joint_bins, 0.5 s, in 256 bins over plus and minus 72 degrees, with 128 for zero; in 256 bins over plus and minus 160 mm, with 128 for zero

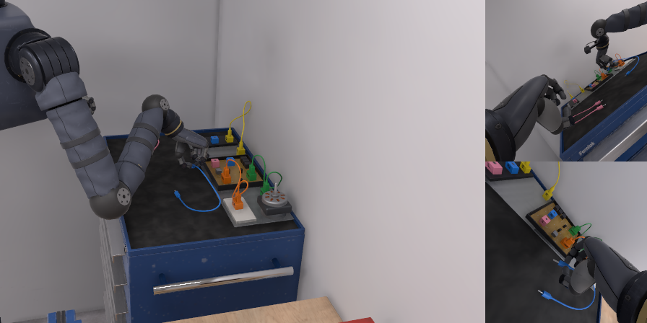R joints 6 26 -19 123 -5 -96 39, 460 -270 69, -4 -16 -99, 94 -33 2, 0, tips 18 35 106, 19 55 109, 7 45 63, -10 43 56, -22 42 51. L joints -30 36 -8 129 101 -22 -77, 367 114 122, 50 -55 -67, -45 50 -74, 8, tips 17 -30 106, 18 -64 108, 6 -43 74, -10 -40 66, -21 -39 60. Torso joints 895. Base. Camera -522 -1375 841, 65 61 -45, 70 -71 6

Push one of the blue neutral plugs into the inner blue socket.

155 128 97 109 114 129 97 0 126 122 133 126 134 133 128 129 128 128 128 128 127 128 127 128 128 128 128 128 128 128 24 128 128 128 128 128 128 128 128 128 128 128 128 128 128 128 128 128 128 128
